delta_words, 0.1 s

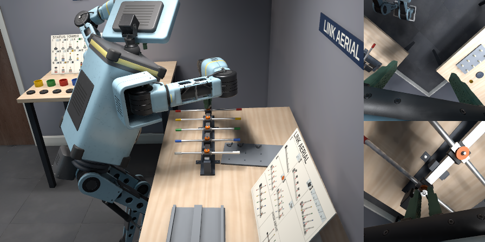R 77 760 1630, 0 100 0, -64 0 -77, 14. L -251 492 1869, 0 100 0, -43 0 90, 110. Base. Camera 1628, -3 46 89, 100 7 0

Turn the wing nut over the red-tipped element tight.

R left 1 cw 19 close 4 L right 0 B500500500
